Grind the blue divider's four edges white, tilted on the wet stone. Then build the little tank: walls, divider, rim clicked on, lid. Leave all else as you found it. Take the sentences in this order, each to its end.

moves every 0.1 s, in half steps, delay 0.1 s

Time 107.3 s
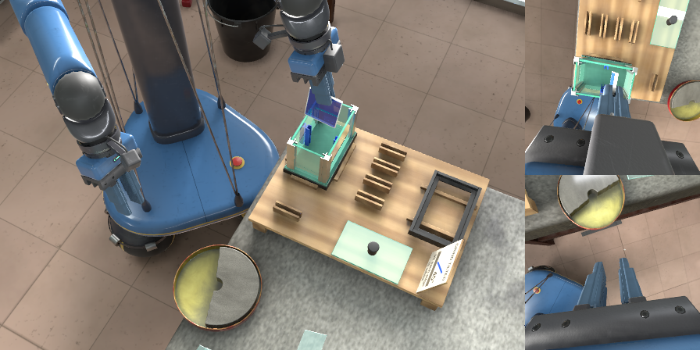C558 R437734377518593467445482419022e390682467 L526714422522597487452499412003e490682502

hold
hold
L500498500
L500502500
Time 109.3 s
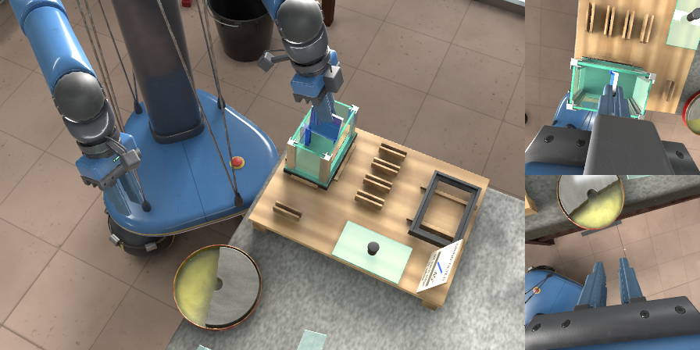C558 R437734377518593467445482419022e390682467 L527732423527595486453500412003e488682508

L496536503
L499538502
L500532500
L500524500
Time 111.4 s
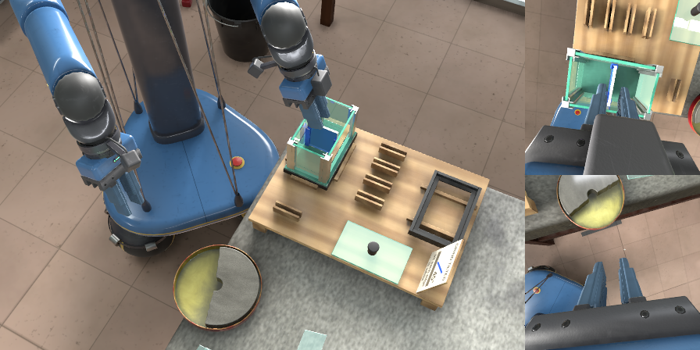C558 R437734377518593467445482419022e390682467 L523733424530594484453500412020e487682511

L500474500
L501490498
L500498500
hold
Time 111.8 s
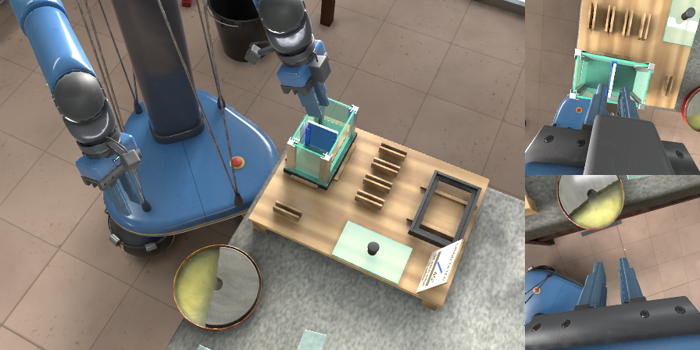C558 R437734377518593467445482419022e390682467 L523728425530594484453500412020e487682511

hold
hold
B499502500
B496509499
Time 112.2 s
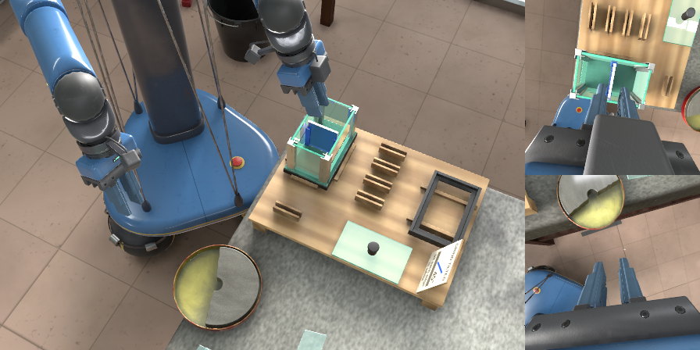C558 R437734377518593467445482419022e390682467 L523728425530594485453501412020e488682511

B492518499
B489527499
B486534498
B484538498
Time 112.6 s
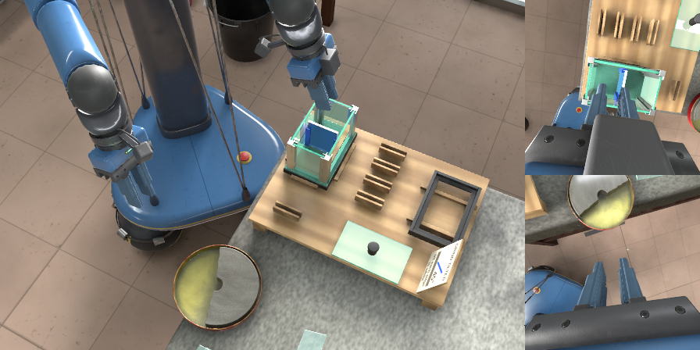C558 R445734384518593467444482419022e399682475 L531728432530594485452501412020e496682518

B482540498
B483540498
B484538497
B486532498
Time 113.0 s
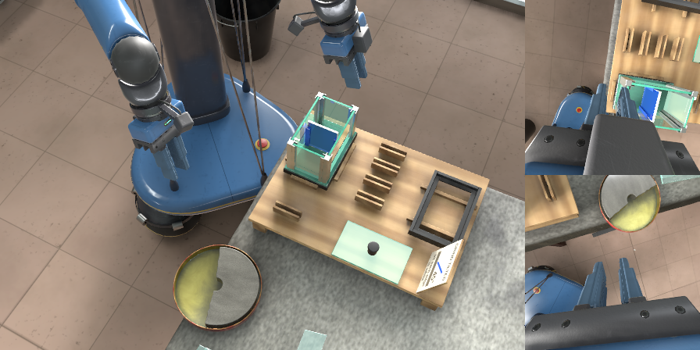C558 R460733397517593467444481419022e413682488 L546728444530594484452500412020e511682531

B489526498
B493518499
B496509499
B499504497
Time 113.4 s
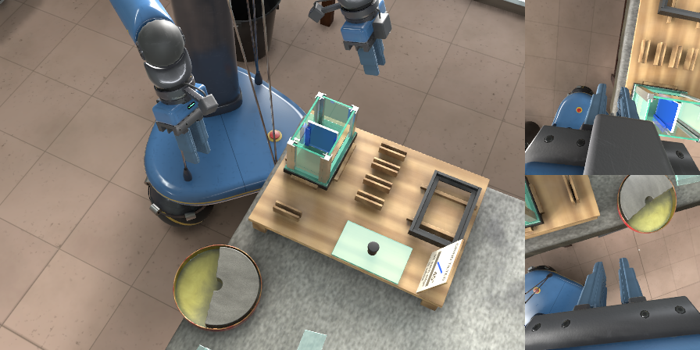C558 R467733403517593466444481420022e420682494 L553728450529594484451500413020e518682537

L494498495 B500507490
B500515479
B499524468
B499531458
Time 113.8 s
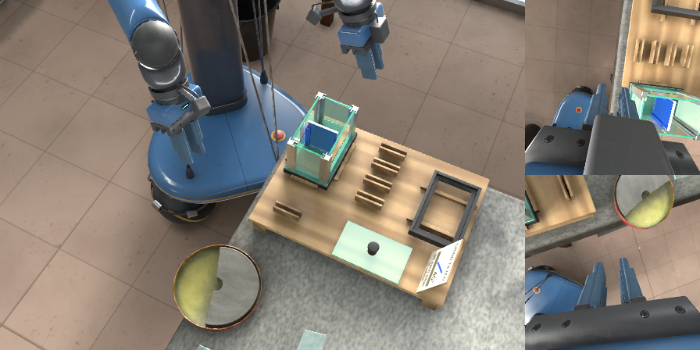C558 R462734404516593466439482423022e423682498 L551727445529594483446501416020e524682535

B499538450
B499543443
B500547436
B501550430
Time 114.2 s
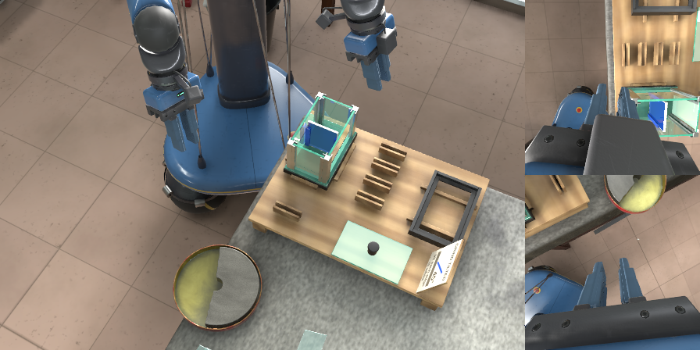C558 R458733413508593463425481437022e435682510 L553728435524594477430500428020e540682529

B501553427
B501554426
B501554425
B501553426
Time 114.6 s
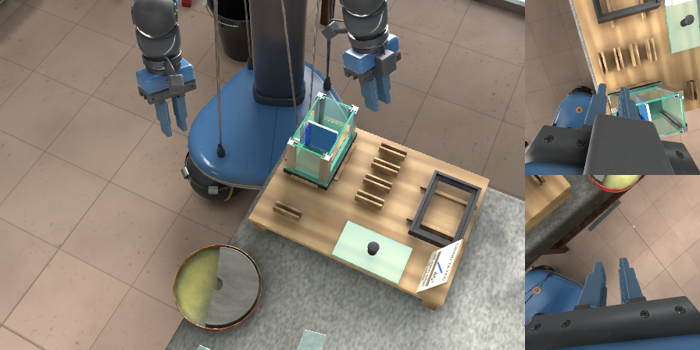C558 R453734421500593463413482453022e452682522 L551728424519594472417500444020e559682517

B501552429
B500549433
B500544438
B500539445
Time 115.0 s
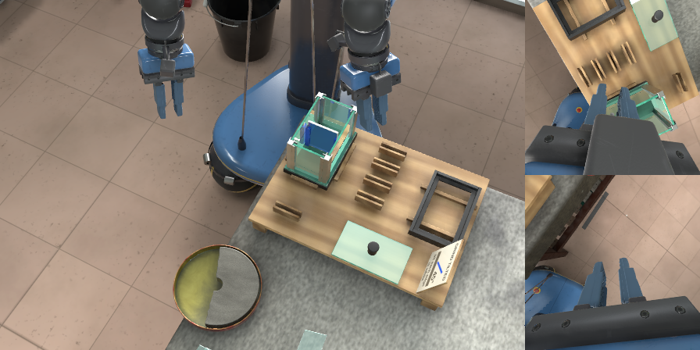C558 R450734431492593463405481474022e471682530 L546728412512594469407500464020e574682502

B500533454
B499527463
B499520472
B500512483
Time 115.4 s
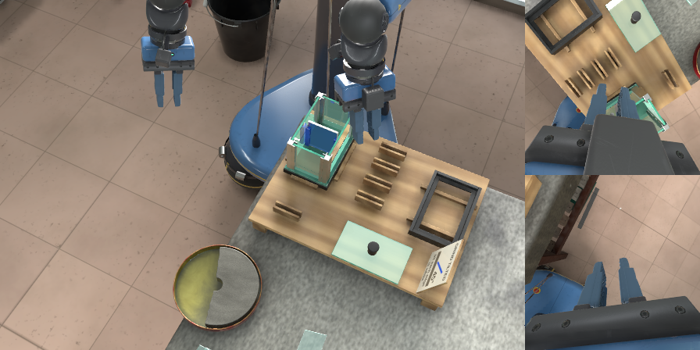C558 R449734436488593465403481484022e481682532 L543728406509594468403500474020e581682492

B500505493
hold
hold
hold
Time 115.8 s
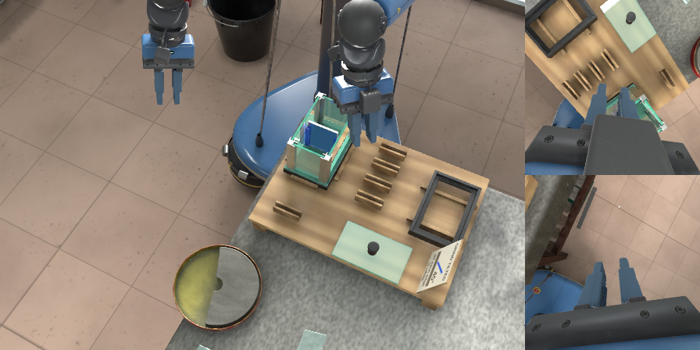C558 R449734436488593465403482485022e482682533 L542728406509594468403501474020e581682491

hold
hold
hold
hold
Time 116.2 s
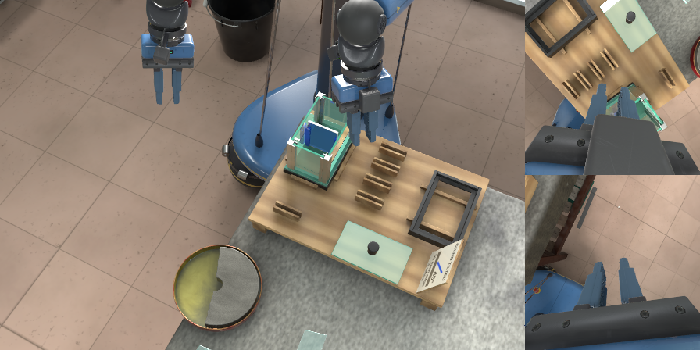C558 R449734436488593465403482485022e483682533 L543728406509594468403500474020e581682491

hold
hold
L511506496500508500514
L526514491500516500500
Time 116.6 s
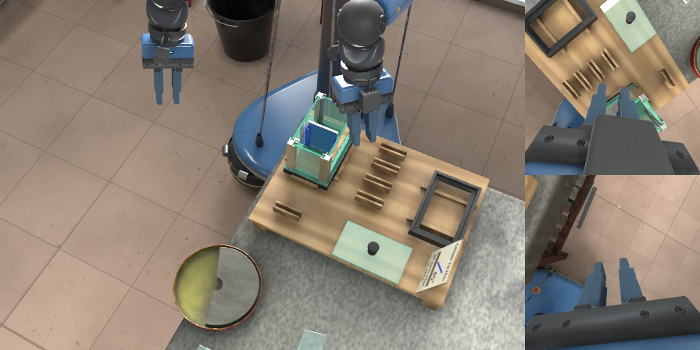C558 R449734436488593465403482485022e483682533 L543728406508594467403501477020e582682492

L544522486500524500500
L555526482502532499500
L559530481502536499500
L559530481500536500500
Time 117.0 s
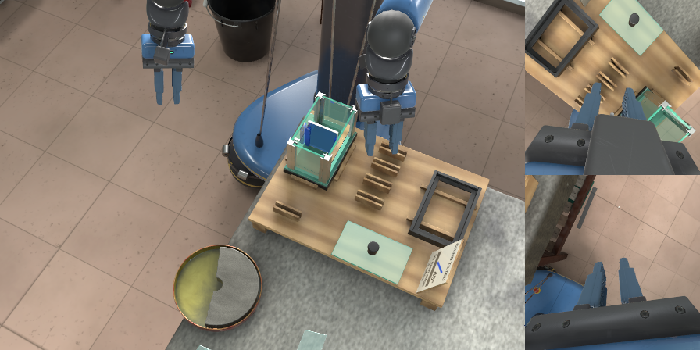C558 R449734436488593465403482485022e483682533 L554734402501595468400500499034e582682496

L557530482500536500500
L557530482502538499500
L559532481501538497500
L559532481499536498500
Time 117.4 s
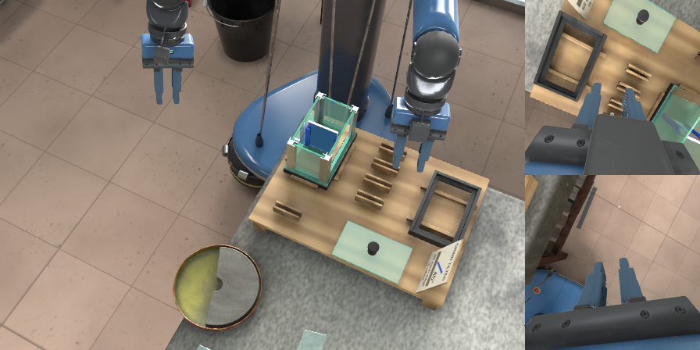C558 R449734436488593465403482485022e483682533 L569742398491595470405500531034e581682495

L553536481500534500500
L544542480502528499500
L524542483501516497500
L504534488499506498500
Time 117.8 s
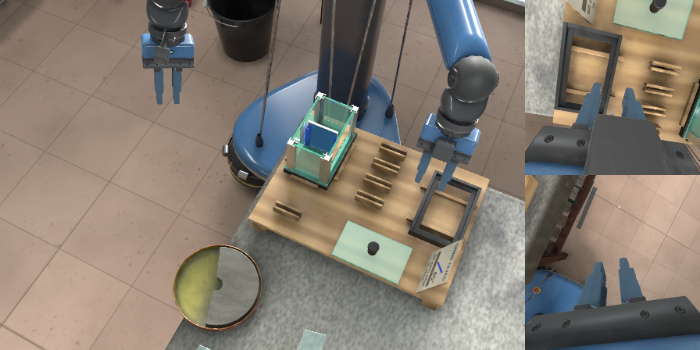C558 R449734436488593465403482485022e483682533 L576751394486595472411500546034e580682489

L496518495
hold
L501500502
hold
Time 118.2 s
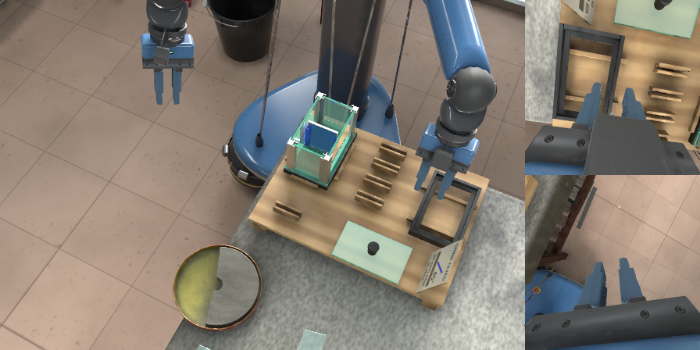C558 R449734436488593465403482485022e483682533 L576753393486595472411500546034e580682488

hold
hold
L499512496
L497522492501500502500
L497526491
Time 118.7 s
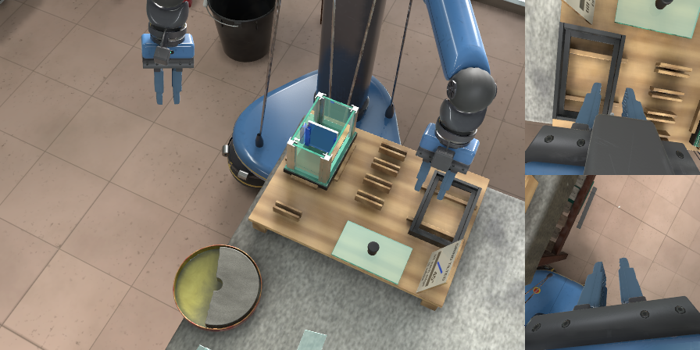C558 R449734436488593465403482485022e483682533 L576755393486595472411500546034e580682487

L498526490
L497522492
L498516494
L499508498
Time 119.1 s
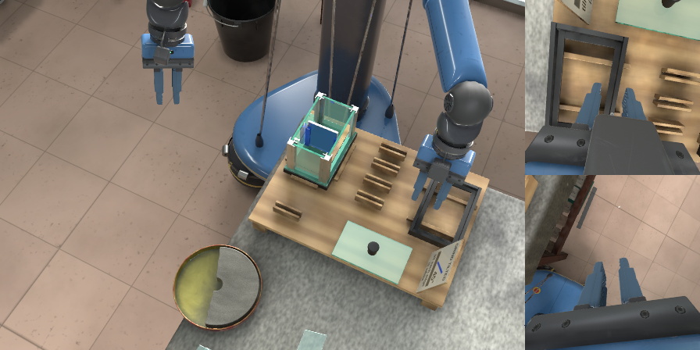C558 R449734436488593465403482485022e483682533 L575760391485595472411499546034e580682484

L500502500
hold
hold
L502482506
L507466512
